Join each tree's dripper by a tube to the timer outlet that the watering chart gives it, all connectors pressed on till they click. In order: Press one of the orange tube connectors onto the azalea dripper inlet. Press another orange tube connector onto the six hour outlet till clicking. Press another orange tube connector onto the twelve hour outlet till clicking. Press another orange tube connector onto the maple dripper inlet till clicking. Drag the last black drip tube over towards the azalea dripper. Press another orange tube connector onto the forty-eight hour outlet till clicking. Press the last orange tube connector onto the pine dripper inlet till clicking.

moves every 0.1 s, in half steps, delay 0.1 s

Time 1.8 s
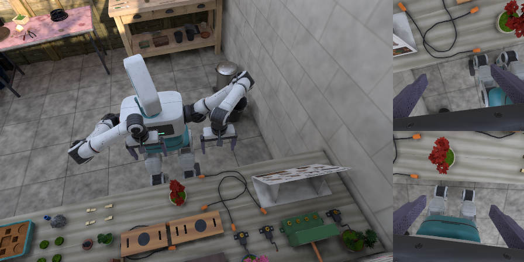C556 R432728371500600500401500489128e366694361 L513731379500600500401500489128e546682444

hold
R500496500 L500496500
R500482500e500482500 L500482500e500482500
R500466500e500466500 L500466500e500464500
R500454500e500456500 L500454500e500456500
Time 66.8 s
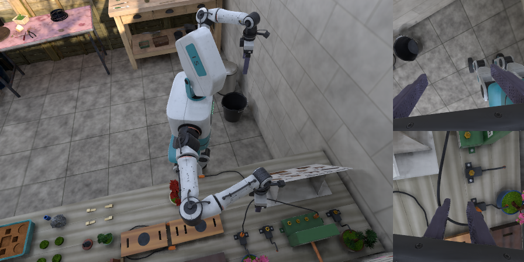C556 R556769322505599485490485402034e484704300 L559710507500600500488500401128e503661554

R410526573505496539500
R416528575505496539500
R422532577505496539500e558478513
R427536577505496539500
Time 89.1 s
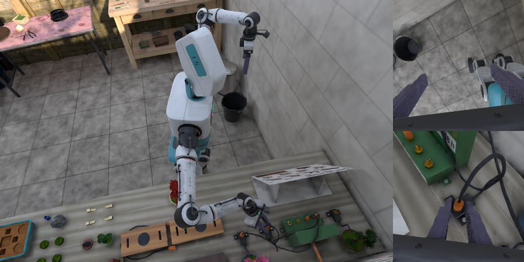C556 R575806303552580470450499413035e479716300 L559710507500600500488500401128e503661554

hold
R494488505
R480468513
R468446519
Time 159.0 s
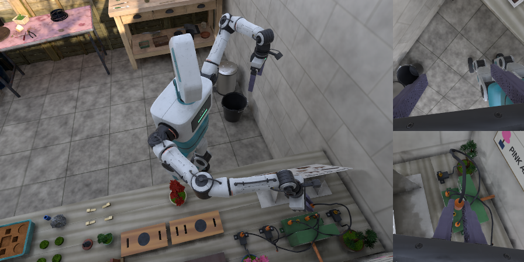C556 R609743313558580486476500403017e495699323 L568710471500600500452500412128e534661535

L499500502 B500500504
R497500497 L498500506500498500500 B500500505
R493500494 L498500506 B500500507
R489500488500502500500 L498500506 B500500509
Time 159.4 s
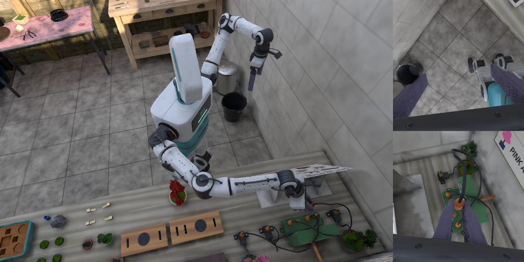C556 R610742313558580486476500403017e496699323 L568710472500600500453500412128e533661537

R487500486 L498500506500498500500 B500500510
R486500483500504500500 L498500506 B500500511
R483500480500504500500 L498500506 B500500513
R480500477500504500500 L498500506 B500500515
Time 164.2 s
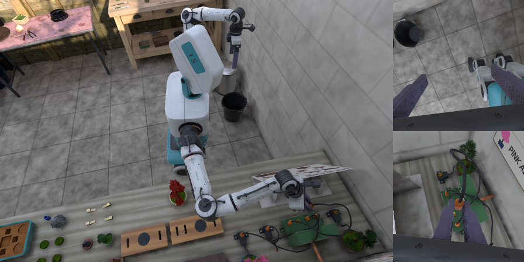C556 R609742313558580485475500403017e499708304 L543710520500600500502500400128e482661558

R473500498 B514500500
R472500500 B514500500
R470500501 B515500500
R469500500 B516500500
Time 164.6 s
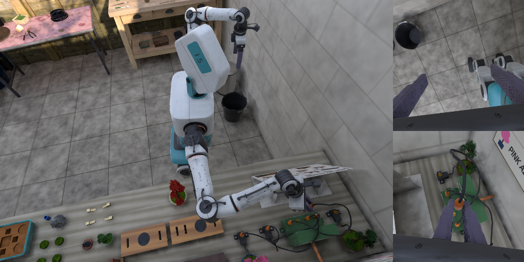C556 R609742313558580485476500403017e500709303 L549710520499600500502500400128e488661558

R469502500 B516500500
R469502500 B516500499
R466500500 B516500499
R466500500 B516500500
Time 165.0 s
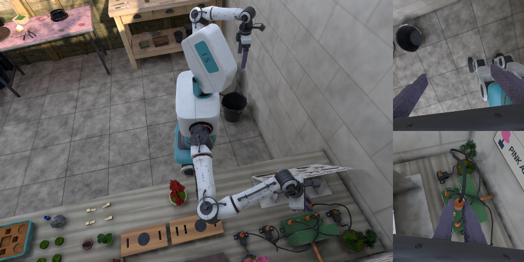C556 R609743312558580485475500403017e500711302 L556710520500600500502500400128e495661559

R469500500 B516500500
R469500500 B516500500
R469500500 B516500500
R470500498 B515500500
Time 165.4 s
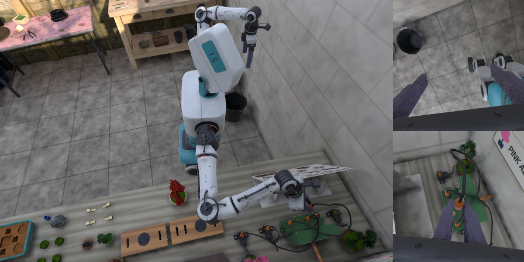C556 R608742312558580485475500403017e501713302 L563710520500600500502500400128e502661559

R473500498 B514500500
R475500500e479512504 B513500500
R475500500e483512503 B512500500
R479500501e483512503 B511500500
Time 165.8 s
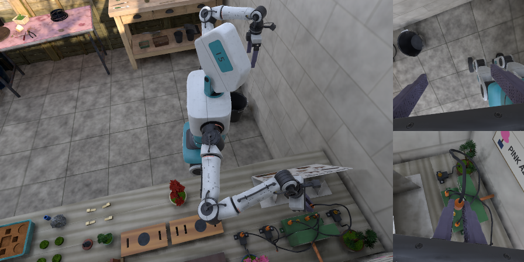C556 R609743312558580485475500403017e502715303 L569710520500600500502500400128e508661559

R480500500 B510500500
R483500500 B508500500
R486500500 B507500500
R489498500 B505500500
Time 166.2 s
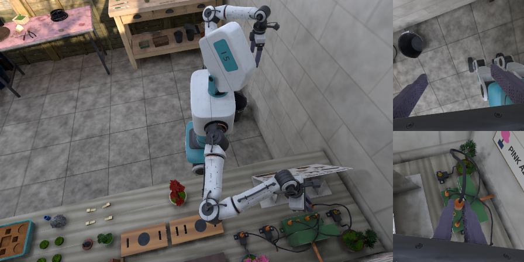C556 R609743312558580485475500403017e502717303 L574710520499600500502500400128e513661559

R493500499 B504500500
R497500500
R499500501
hold
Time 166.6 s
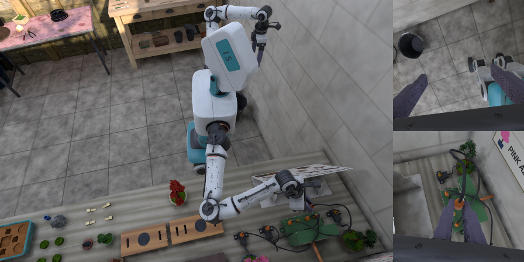C556 R609742312558580485475500403017e503718303 L576710520499600500502500400128e514661559

hold
hold
R503500500
R520500503
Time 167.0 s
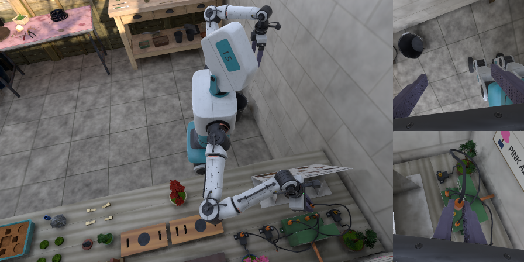C556 R609742312558580485475500403017e503718303 L575710520500600500502500400128e514661559

R541502504
R561506507500500503500
R575506510
R590508512
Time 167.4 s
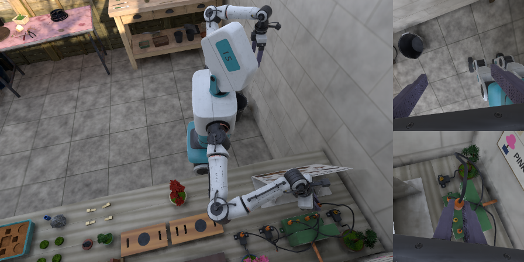C556 R619743314557581486476500403017e510714303 L575710520500600500502500400128e514661559

R598512513500500500500
R599520515
R599526515500498500500
R598534513500498500500e586482525
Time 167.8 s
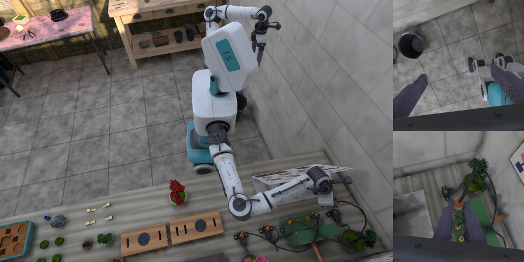C556 R640747317556582486476500403017e530708304 L575710520500600500502500400128e514661559

R593542515500500500500e582486529
R588552515500500500500e580494533
R579562515
R562568512499500499500
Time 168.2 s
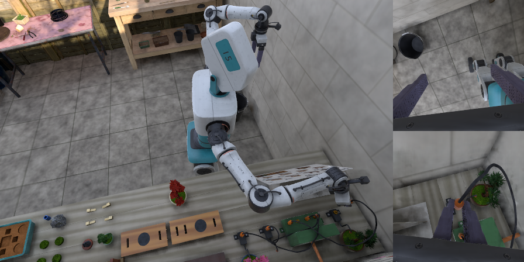C556 R660757321554583487476500403017e548705311 L575710520500600500502500400128e514661559

R544570507
R530562504
R518548502
R507528501
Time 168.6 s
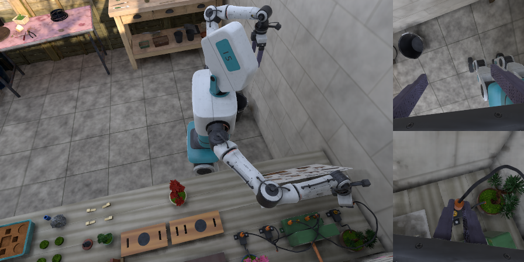C556 R669772323554583486476500403017e558709316 L575710520500600500502500400128e514661559

hold
hold
hold
hold
R501520499
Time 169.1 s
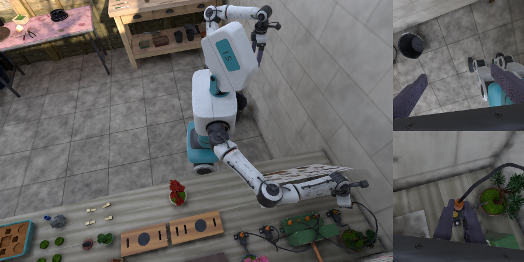C556 R669774323555583486476500403017e559710317 L575710520500600500502500400128e514661559

R501542499
R500564500e506512503
R499576499
R500578500
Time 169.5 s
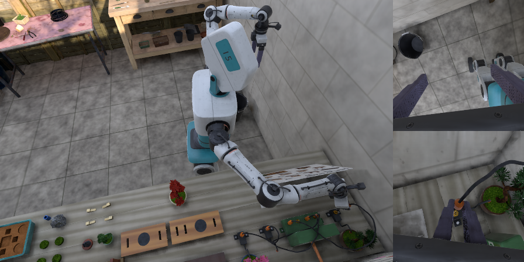C556 R669780323555583486476500403017e560713318 L575710520500600500502500400128e514661559

R500576500
R500562500
R499546499
R499524501
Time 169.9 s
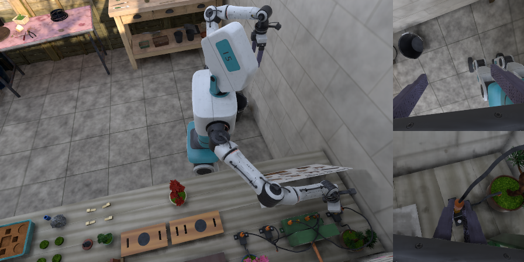C556 R669798323555583486476500403017e562719320 L575710520500600500502500400128e514661559

hold
hold
hold
hold
R501504499
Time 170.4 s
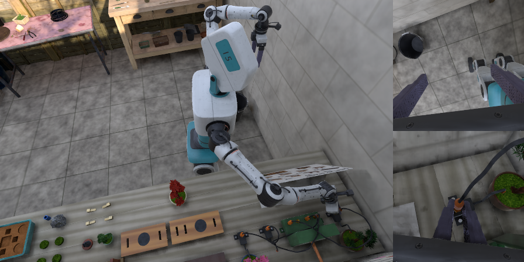C556 R669801323555583486476500403017e563720320 L575710520500600500502500400128e514661559

R501510499
R501514501
R501514501
R500516500
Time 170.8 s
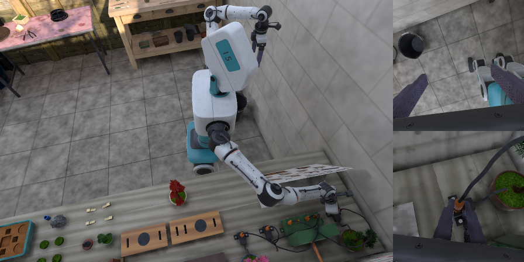C556 R670803323555583486476500403017e563721321 L575710520500600500502500400128e514661559

R500516500
R501518499
R501524499500500503500
R504526499
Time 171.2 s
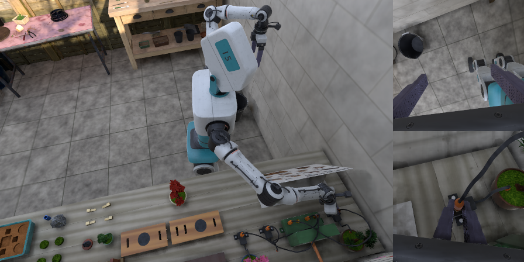C556 R669806323555582487476500403017e564722322 L575710520500600500502500400128e514661559

R504528499501500504500
R506526497
R504520499
R503514497
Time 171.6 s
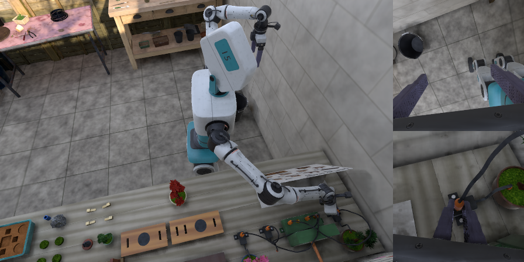C556 R670807323554583487476500403017e565723323 L575710520500600500502500400128e514661559

R501506499500498500500
R500500500499498499500
R500496500499500499500
hold
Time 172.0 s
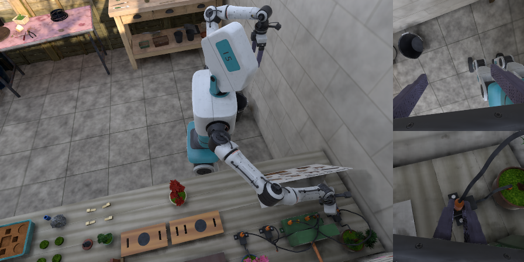C556 R669807323555583487477500403017e564723322 L575710520500600500502500400128e514661559

hold
R500496500500500500517
hold
hold
hold
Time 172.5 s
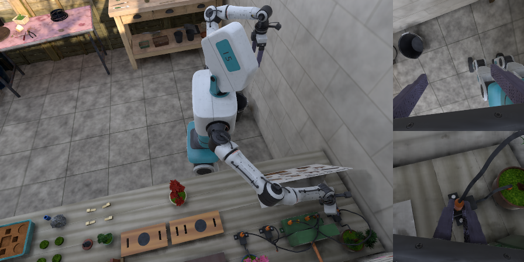C556 R669807323554583487476500403017e564723322 L576710520500600500502500400128e514661559

hold
hold
R497500500
R484480504e486484486
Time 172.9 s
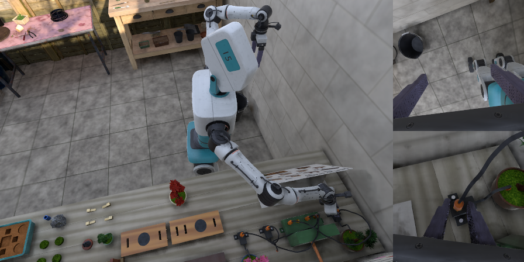C556 R670807323555583487476500403034e564723322 L575710520500600500502500400128e514661559

R470456510e470472473
R467432507e465462470
R472418503
R479406498
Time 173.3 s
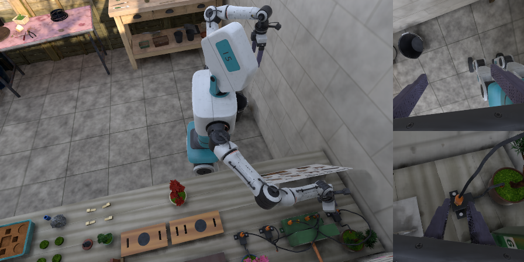C556 R664798324555583487476500403034e558717317 L575710520500600500502500400128e514661559

R484400496
R482398493
R475400491
R462406493501500504500
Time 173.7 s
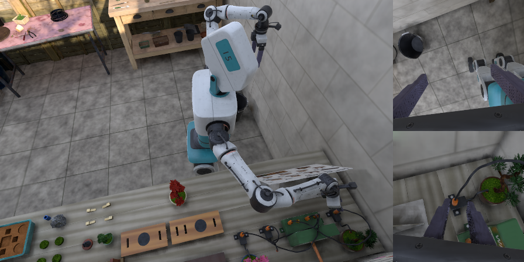C556 R660776323555583487476500403034e551711312 L575710520499600500502500400128e514661559

R446412494503500509500
R434422495503500511500
R422434495503500511500
R412446494503500511500
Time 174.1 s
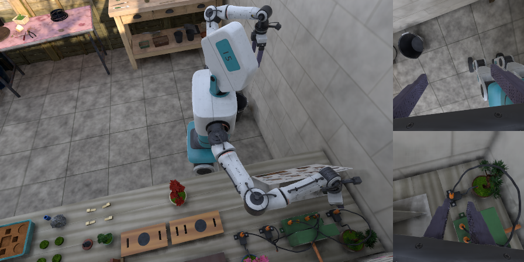C556 R651759322552585487476500403034e543707308 L575710520499600500502500400128e514661559

R404456491503500511505
R400468490503500511500
R397478490503500511518
R395488488504500513500
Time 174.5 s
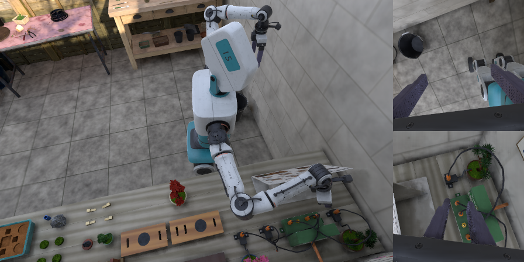C556 R629747319545589489476500403034e530708304 L575710520499600500502500400128e514661559

R394494487504500513529
R400500487503500511500
R408506487503500511511e442528501 Le500500500
R424508488501500510500
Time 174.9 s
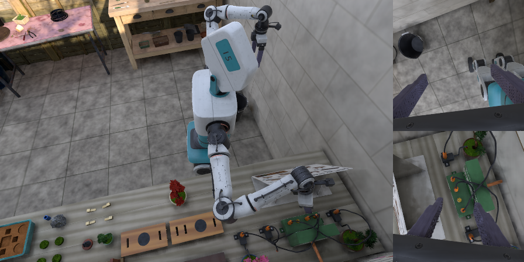C556 R606745316538592491476500403063e514712302 L575710520499600500502500400128e514661559

R442506493501500507500
R467504496503500506500
R489502497
R499502499
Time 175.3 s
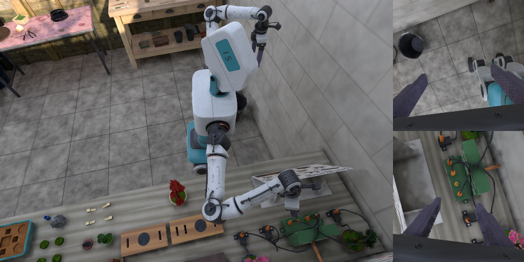C556 R593746314534594492476500403071e506717303 L575710520500600500502500400128e514661559

hold
hold
hold
hold
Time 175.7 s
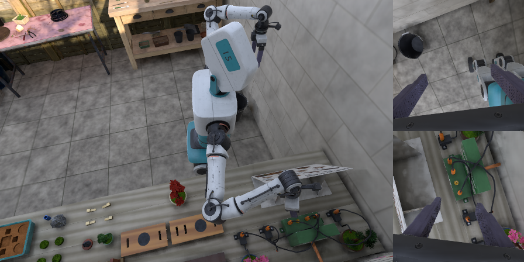C556 R593746314533594492476500403071e506716303 L575710520500600500502500400128e514661559

hold
hold
hold
hold
